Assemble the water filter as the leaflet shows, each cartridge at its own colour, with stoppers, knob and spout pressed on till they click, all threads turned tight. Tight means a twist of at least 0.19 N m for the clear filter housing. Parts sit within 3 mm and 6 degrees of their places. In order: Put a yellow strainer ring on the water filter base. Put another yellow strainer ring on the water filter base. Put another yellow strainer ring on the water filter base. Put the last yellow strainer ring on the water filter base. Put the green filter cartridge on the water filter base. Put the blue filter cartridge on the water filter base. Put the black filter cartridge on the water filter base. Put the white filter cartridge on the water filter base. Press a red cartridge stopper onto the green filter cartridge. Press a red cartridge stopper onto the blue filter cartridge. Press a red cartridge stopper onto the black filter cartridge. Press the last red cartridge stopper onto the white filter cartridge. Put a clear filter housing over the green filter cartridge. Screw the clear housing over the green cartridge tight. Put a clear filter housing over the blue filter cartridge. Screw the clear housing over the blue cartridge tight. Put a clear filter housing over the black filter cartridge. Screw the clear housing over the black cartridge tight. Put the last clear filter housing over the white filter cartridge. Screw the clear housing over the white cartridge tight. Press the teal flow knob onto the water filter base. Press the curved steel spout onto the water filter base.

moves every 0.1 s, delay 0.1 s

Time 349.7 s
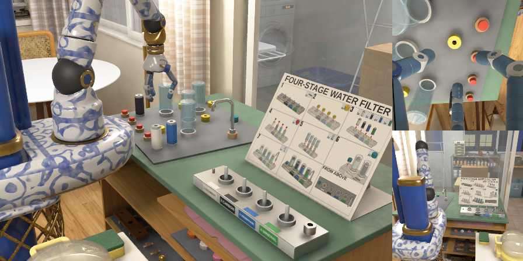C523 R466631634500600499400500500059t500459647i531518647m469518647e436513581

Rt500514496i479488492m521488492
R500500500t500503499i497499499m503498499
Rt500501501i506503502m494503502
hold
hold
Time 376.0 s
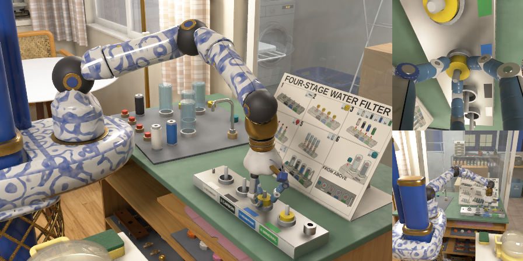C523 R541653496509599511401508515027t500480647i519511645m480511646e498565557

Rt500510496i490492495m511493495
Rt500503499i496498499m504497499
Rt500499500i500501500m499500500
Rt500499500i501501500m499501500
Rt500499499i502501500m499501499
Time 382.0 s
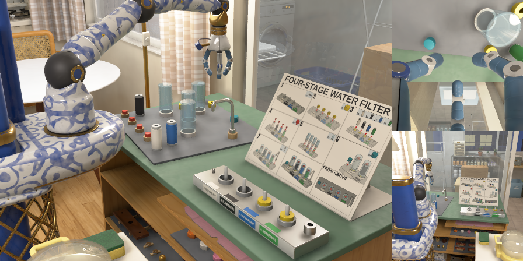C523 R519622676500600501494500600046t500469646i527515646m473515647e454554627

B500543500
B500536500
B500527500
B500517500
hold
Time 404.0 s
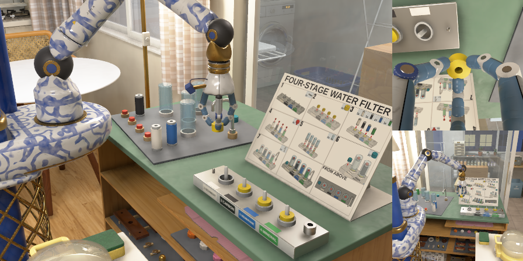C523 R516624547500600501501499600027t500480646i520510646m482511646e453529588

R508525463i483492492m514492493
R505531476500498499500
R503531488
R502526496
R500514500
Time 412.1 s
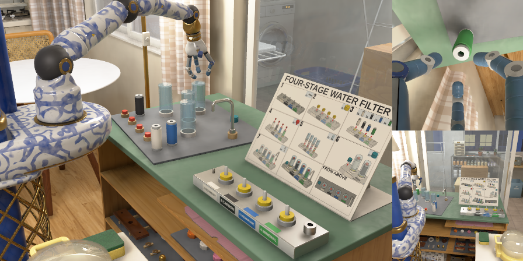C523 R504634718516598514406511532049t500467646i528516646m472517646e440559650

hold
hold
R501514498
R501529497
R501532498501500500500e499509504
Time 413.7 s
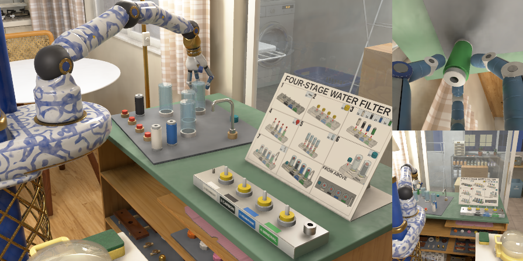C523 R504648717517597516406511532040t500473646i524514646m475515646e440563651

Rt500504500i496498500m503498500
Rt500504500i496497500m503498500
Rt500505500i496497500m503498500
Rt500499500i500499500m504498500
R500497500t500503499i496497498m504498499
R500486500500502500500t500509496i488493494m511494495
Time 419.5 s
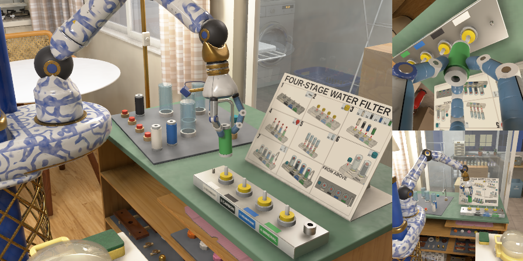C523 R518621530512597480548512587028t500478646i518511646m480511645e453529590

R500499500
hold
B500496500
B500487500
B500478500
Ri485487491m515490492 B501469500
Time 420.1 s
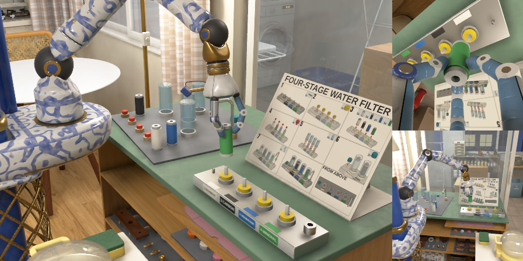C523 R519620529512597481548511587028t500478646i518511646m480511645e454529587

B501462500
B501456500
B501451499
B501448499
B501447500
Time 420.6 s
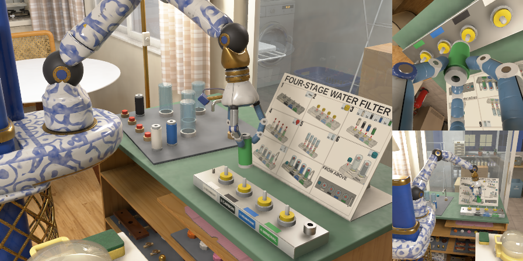C523 R531621510512597481548511587028t500478646i519510646m480511645e466529570

B501447500
B501449500
B501454500
B500460500
B500467500
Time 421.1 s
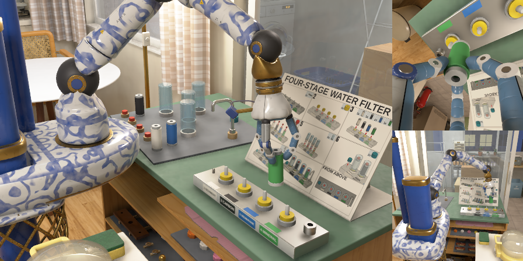C523 R547621488512597481548511587028t500478646i519510646m480511645e481529548

B500474500
B501483500
hold
hold
hold
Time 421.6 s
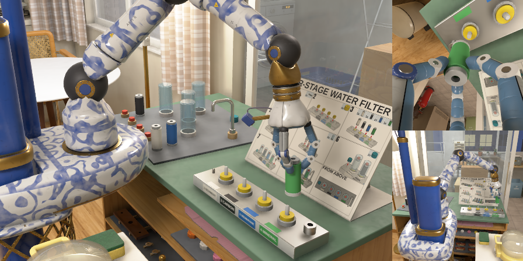C523 R554621478512597481548511587028t500478646i519510646m480511645e488529538

hold
hold
hold
R497507504
R496515506
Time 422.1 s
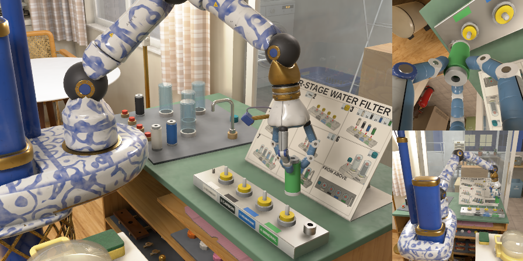C523 R553621479512597481548511587028t500478646i519510646m480511645e488529539

R497518505
R498517502
R499510500
R500503500
hold
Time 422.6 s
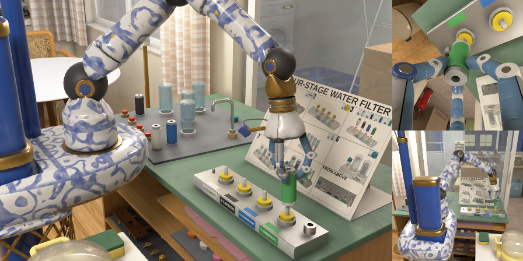C523 R552628480512597481548511587028t500478646i519510646m480511645e489530539

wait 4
R500499499
hold
hold
hold
R501502499504500503500
R502504498508500505500
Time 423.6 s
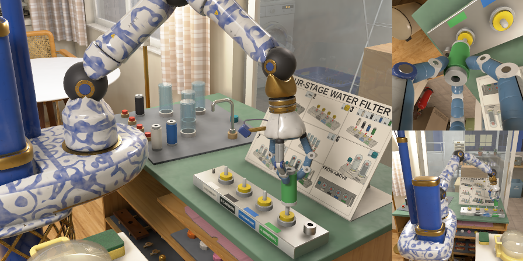C523 R552628480512597481548511587028t500478646i519510646m480511645e489531539

R502508497507500504500
R501510499
R500512501
R499513500
R500510500
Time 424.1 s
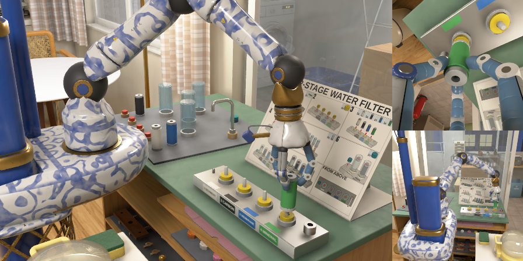C523 R553633480507599489548506588028t500478646i519510646m480511645e493535534

R500507500
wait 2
R500500500
Rt500516493i485486491m514489493
Rt500512495i488490494m511492495
Rt500504498i496496498m504497498
Rt500499500i500501500m500501500
Rt500499500i501501500m499501500
Rt500499500i501501500m498501500
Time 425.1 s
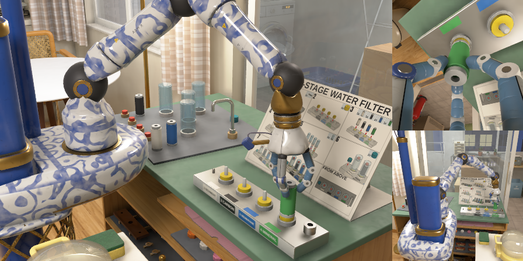C523 R553636480507599489547506588031t500476646i520511646m479512646e494536534

Rt500498500i502501500m498501500
Rt500494500i506503500m495503500
Rt500493500i507504500m494503500
Rm496503501
hold
R500500500m499501501
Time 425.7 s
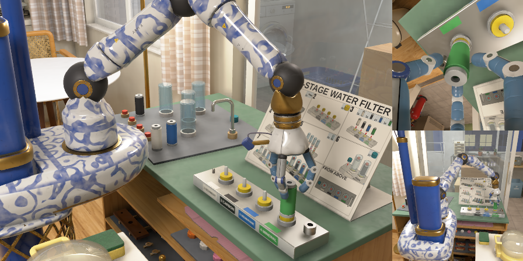C523 R553637480507599489547506588046t500468647i527515646m473515646e494536533

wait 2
R500497500
R500493500
R500482500500499501500
R498473503500498501500
R489476517501497501500e484483513
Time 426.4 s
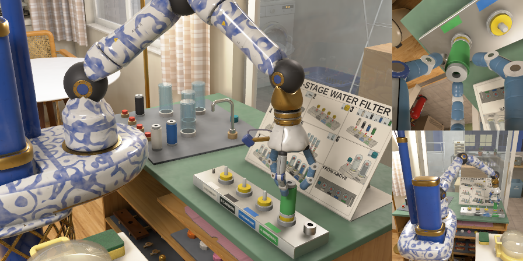C523 R553633480507599489547507588048t500468646i528516646m473516647e493535534

R480486533501496501500e479479521
R474495544501496501500e475478524
R471501548501497502500
R470504549501497502500
R470504549501496502500
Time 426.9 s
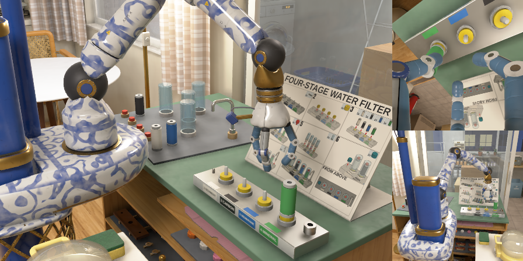C523 R544626494507599490542506591048t500468646i528516646m473516647e481524544

R469503549502496502500
R470503549502496502500
R470504549501497502500
R470504549501497502500e473491514
R470504549501496502500
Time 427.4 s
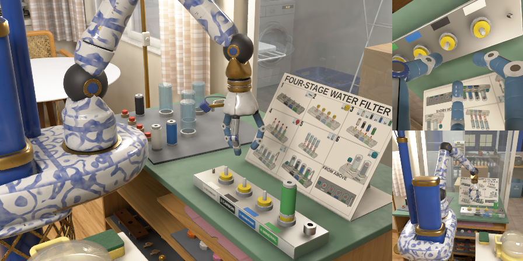C523 R528629523505600493535505593048t500468646i528516646m473516647e465515551

R470504549501496502500
R470503549502496502500
R470503548502496502500
R470503548502496502500
R470503548502497502500
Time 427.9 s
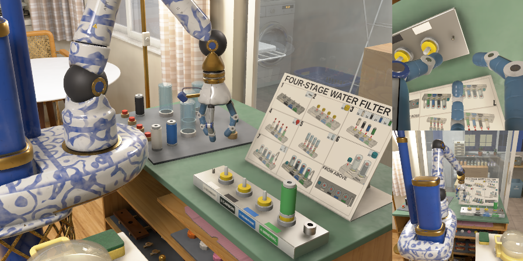C523 R512631550504600495528504596048t500468646i528516646m473516647e452511555

R471503549502496501500
R471503549501496501500e486500510
R470504549501496502500e487501513
R470504549502497502500e488502513
R471503548502497501500
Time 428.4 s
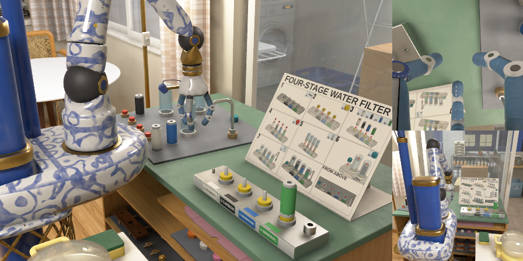C523 R498632573503600496522503597048t500468646i528516646m473516647e443510560

R472503547502496501500
R474503544502496501500
R477502539502497501500
R481502532502498501500
R486502524502498501500
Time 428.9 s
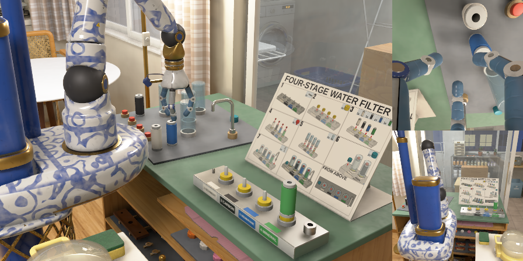C523 R483634600501600499516501599048t500468646i528516646m473516647e438512567

R493501514
hold
hold
hold
hold
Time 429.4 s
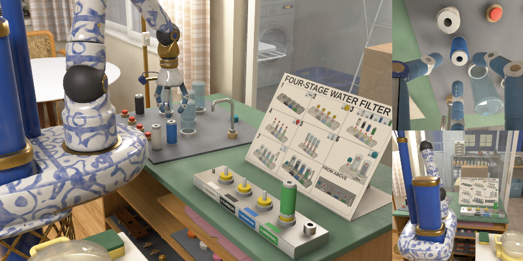C523 R479635607501600500514500599048t500468646i528516646m473516647e437513570

R500514502
R500528504500500501500
R500531504
R501524501500500500500
R500513499
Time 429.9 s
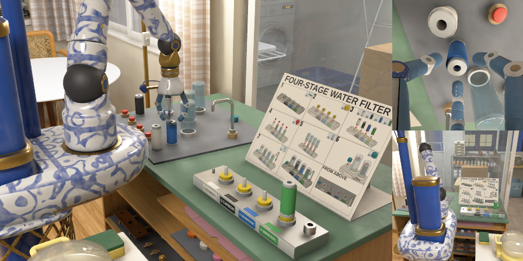C523 R479643608500600500514500599048t500468646i528516646m473516647e440517577

hold
R500500500
R500500500
Rt500503500i498499500m503498500
Rt500505500i496498500m505497500
R500501500i496498500
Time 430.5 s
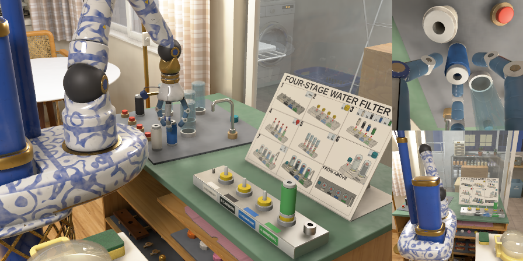C523 R479648608500600500514500599045t500470646i527515646m474515647e442519579

Rt500505500i496498500m505497500
R500500501t500505500i496498500m505497500
Rt500505500i496498500m505497500
Rt500505500i496498500m505497500
Rt500501500i496498500m501499499
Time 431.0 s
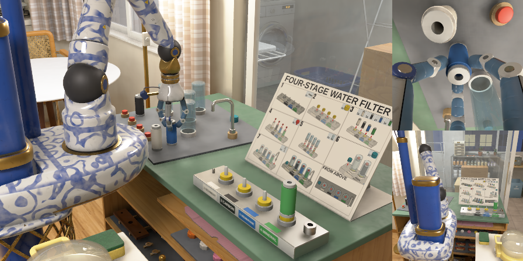C523 R479648608500600500514500599031t500477647i521512647m480511647e442519579

R500498499t500505498i493496497m508496496
R501487497t500511495i486492493m515492492e493494492
R504474493500499500500t500513494i484491491m518490491e490488482
R510470481t500511495i487492493m515492493
R518473469500499500500t500512495i485491492m516491492
R524480460500498500500t500513494i483490491m518490491
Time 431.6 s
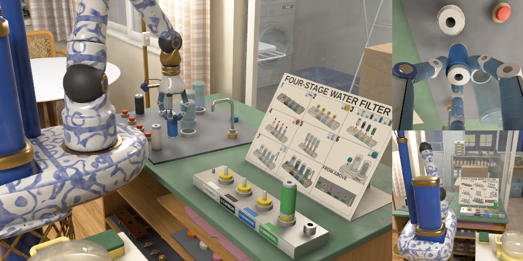C523 R481639605500600500513500599028t500478646i520511646m482510646e439514572

R527486454499498500500t500514494i482490491m519490490
R528491452499498500500
R528493452499498500500
R529493451500498500500
R529494451500498500500
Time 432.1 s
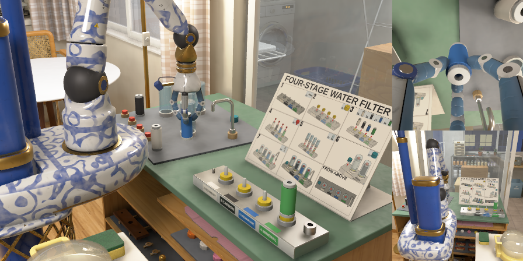C523 R493632583500600501510499600027t500479646i520511646m482510646e443510558

R529494451499498500500
R529494452499498499500e512501496
R529494452499498499500
R528494451499498500500
R529494451499498500500
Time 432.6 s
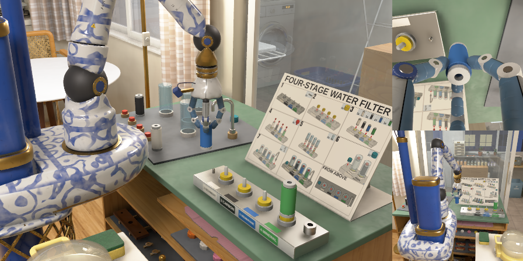C523 R509628555500600501506499600027t500479646i520512646m482510646e450509553

R529494451499498499500
R529494452499498499500
R529494452500498499500
R529494452500498499500e527511494
R529493451499498499500
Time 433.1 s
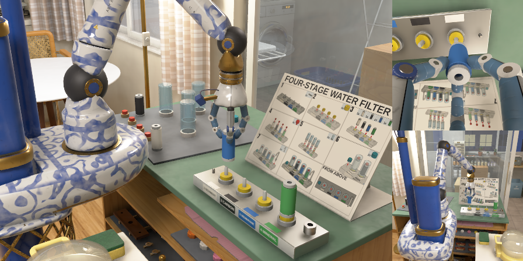C523 R523625529499600501502499600027t500479646i520512646m482510646e462513549

R528494452499498499500
R527496452499498499500i482489490m519491490
R525500456500498499500
R522505463
R515512476499499499500
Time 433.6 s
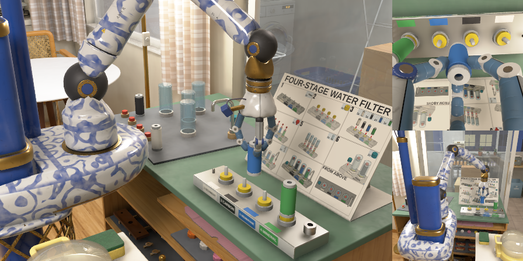C523 R537623503500600501498499600027t500479646i520511646m482510646e478521541

R508516488
R503512496
R500505499500500500500
hold
hold
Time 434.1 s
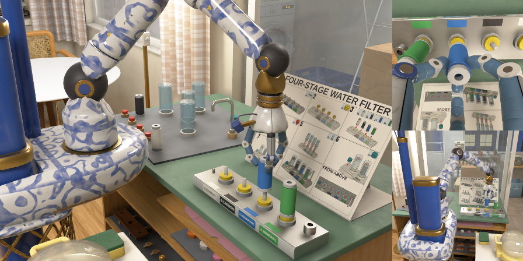C523 R541629496500600500497500600027t500479646i520511646m482510646e484526538

R501501501498500500500
R503504500
R502507500498500500500e506506505
R501510500
R500512501
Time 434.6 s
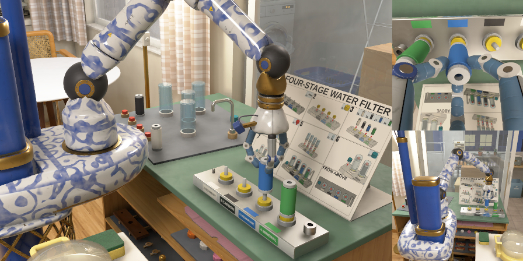C523 R542630496499600498497502600027t500479646i520511646m482510646e485527539

R500512500
R500510500m519492491
R500507500
R499503500
hold
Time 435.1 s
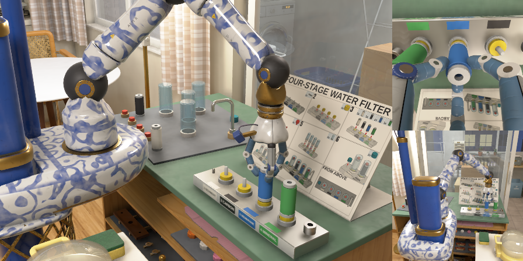C523 R542636496499600498497502600027t500479646i520511646m482510646e488529539

R500500500
hold
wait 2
Rt500507497i491494496m510496496
Rt500499500i499500500m501500500
Ri501500500m499500500
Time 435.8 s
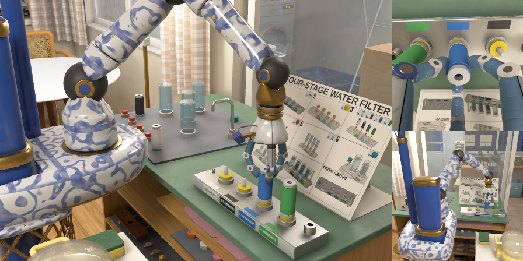C523 R542636496500600498497502600028t500478646i520511646m482510646e488529539

Rt500499500i501501500m499501500
Rt500498500i501501500m498501500
Rt500498500i502501500m498501500
Rt500492500i507504500m492505500
Ri506504500m493504500
Ri504502500
Ri501501500
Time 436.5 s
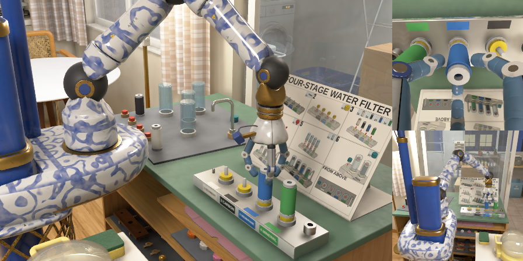C523 R542636496500600498497502600044t500470646i527515646m475515647e488529539

hold
hold
R500498500
R500496500
R500488500500498500500
R499476500500495501500
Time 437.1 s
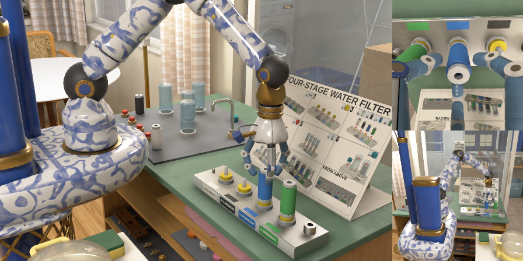C523 R542635496500600498497502600048t500468646i528516646m473516647e488529539

R494473510500492501500
R486480526501489500500
R478490539501488500500
R473496546500487501500e470481517
R472500549500487501500e470483517
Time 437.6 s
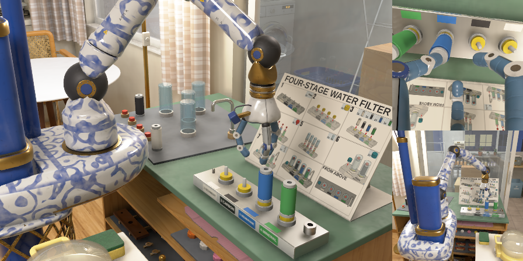C523 R537625506500600498481502598048t500468646i528516646m473516647e477521542

R472502550500487501500e470485513
R472502550501487501500e470487509
R472501550501486501500
R472501549501486501500
R472501549500487501500
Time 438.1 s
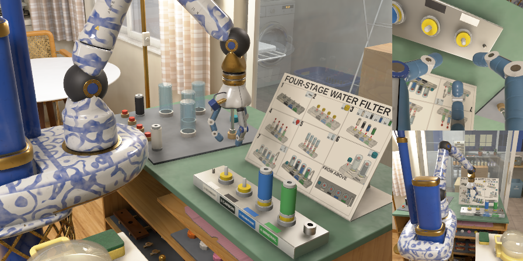C523 R523626532500600498458502591048t500468646i528516646m473516647e461513549

R472501550500487501500
R472501550501487501500
R472502549501487501500
R472502549501487501500
R472501549501487500500
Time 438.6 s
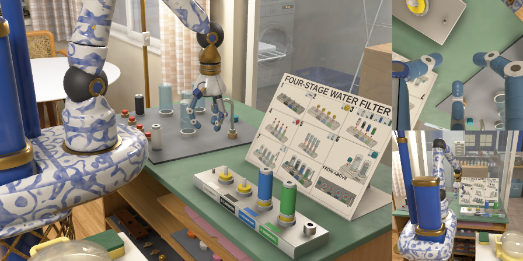C523 R510627556500600498439501579048t500468646i528516646m473516647e449509550

R472501549501487500500
R472501549501486501500
R473501550501486501500
R473501550501487501500e493502517
R472501549501487501500
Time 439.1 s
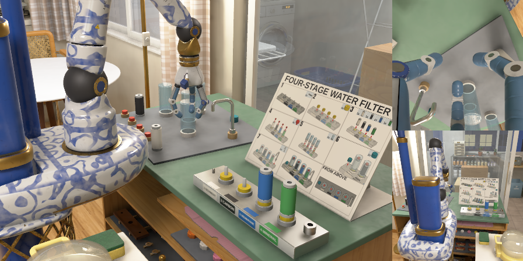C523 R494628586500600498420501560048t500468646i528516646m473516647e444509554

R472502549501487500500
R473502549501487500500
R473502550501487501500
R473501550501487501500
R472501550501487500500
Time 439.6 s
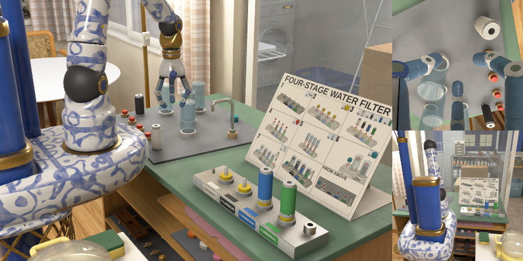C523 R479629613500600499408501539048t500468646i528516646m473516647e442512565

R472501550501487500500
R473502550501487501500e493513527
R473502549501487501500
R472502549501486500500
R473501550501486500500
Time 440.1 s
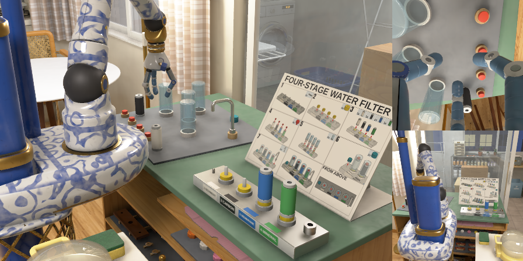C523 R465629639500600499401501516048t500468646i528516646m473516647e439518580

R473501550501487500500
R474502550502487500500
R474502547502488501500e492525527
R477501543501489501500
R480501536501490500500
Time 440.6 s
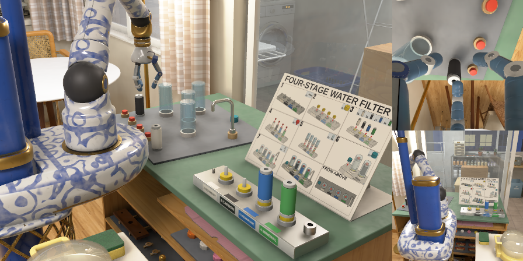C523 R451630666501600499400500491048t500468646i528516646m473516647e436530595

R485501528501492500500
R490501518501495500500
R496500508
hold
hold
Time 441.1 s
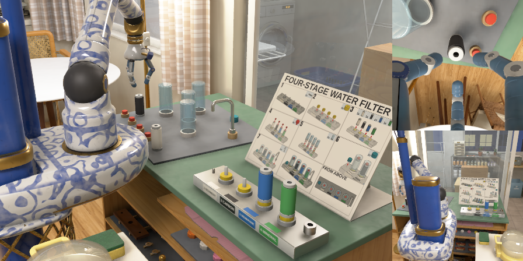C523 R444631679501600499402501479048t500468646i528516646m473516647e434540603

R501500500
hold
hold
R501500500
hold
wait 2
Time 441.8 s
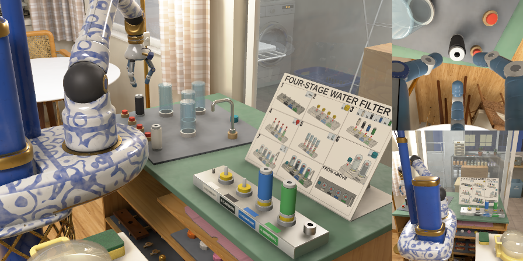C523 R444631679501600500402501480048t500468646i528516646m473516647e434540603

R499512501
R498524502501500501500
R499530501
R500530500
R500526499
